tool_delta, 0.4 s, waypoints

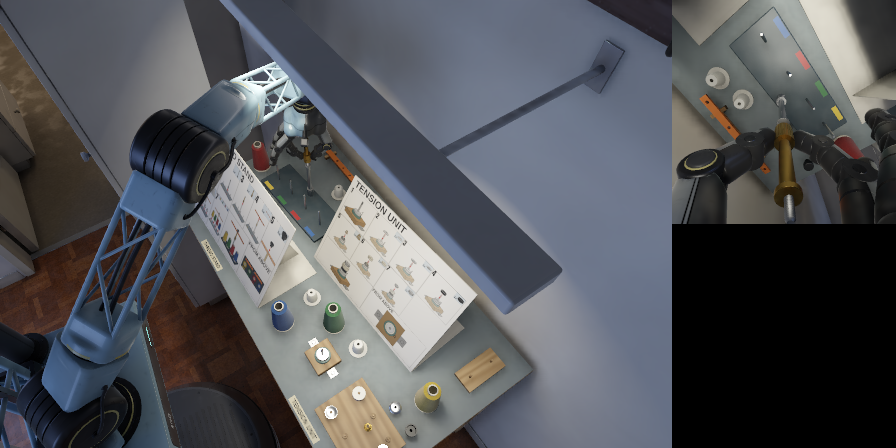R -101 962 883, -4 100 0, -100 -4 4, 14, tips 0 -20 175, 30 94 177, 0 17 177, -30 98 176. Base. Camera 1982, -2 83 55, 100 2 0

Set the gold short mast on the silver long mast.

R499500509500500500486t500519492i500500500m500472487r500500500 B500500500
